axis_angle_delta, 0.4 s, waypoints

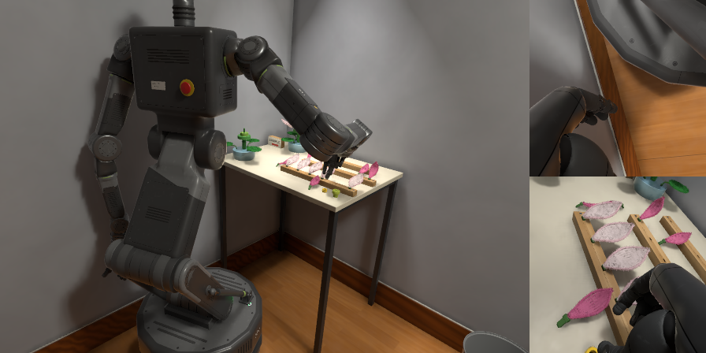R 244 -427 828, -10 24 -97, 92 40 0, 19, tips 15 23 124, 15 71 125, 7 44 74, -10 40 66, -22 39 59. L -154 288 415, -67 10 -73, -74 -3 67, 96, tips 15 12 123, 21 -106 124, 4 -106 125, -13 -107 122, -28 -104 102. Base. Camera -910 -615 1256, 87 33 -36, 37 -93 3

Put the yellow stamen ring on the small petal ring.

right position: -1.3 -1.9 -0.9; rotation: -0.50 0.72 0.48 0.3; gripper: 1.8; thumb: 0.0 0.1 -0.1; index: 0.0 0.0 0.0; middle: 0.0 0.0 0.0; ring: 0.0 0.0 -0.1; little: 0.0 0.0 0.0
left position: 0.0 0.0 0.0
base: 0.0 0.0 0.0
